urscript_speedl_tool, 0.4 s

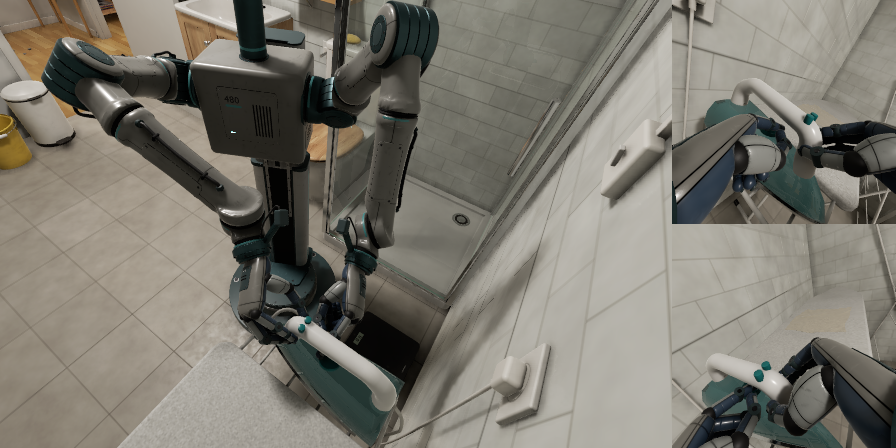R -33 530 226, 72 62 -32, -41 0 -91, 30, tips 16 22 121, 21 67 123, 4 67 123, -13 65 119, -28 62 108. L -6 565 248, -81 48 -35, -40 0 92, 0, tips 33 -78 95, 30 -110 116, 5 -29 74, -8 -26 68, -19 -29 64. Camera 1500, 5 75 66, 100 -7 0

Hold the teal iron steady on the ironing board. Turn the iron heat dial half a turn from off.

speedl(in_tool([0.000, 0.000, 0.000, 0.00, 0.00, 0.00]), a=5) # right
rq_move(215) # right
set_thumb([0.000, 0.003, 0.000]) # right
set_index([0.000, 0.000, 0.000]) # right
set_middle([0.002, 0.003, 0.002]) # right
set_ring([0.000, 0.000, 0.000]) # right
set_little([0.000, 0.000, 0.000]) # right
speedl(in_tool([-0.012, 0.012, -0.012, -0.02, 0.00, 0.01]), a=5) # left
rq_move(255) # left
set_thumb([0.000, 0.000, 0.000]) # left
set_index([-0.002, -0.006, -0.003]) # left
set_middle([0.000, 0.000, 0.000]) # left
set_ring([0.000, 0.000, 0.000]) # left
set_little([0.000, 0.000, 0.000]) # left
